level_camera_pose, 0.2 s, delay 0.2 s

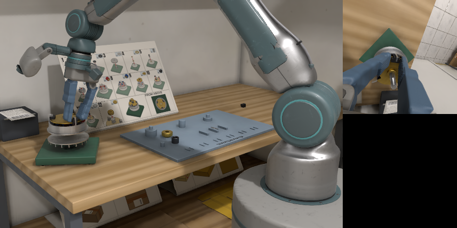R -274 333 1098, -19 97 -14, -78 -23 -59, 24. Base. Camera 460, 0 28 96, 100 -1 0
R431583525481597486422477441024 B500500500

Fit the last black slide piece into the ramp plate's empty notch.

R431581525481597486422477441024
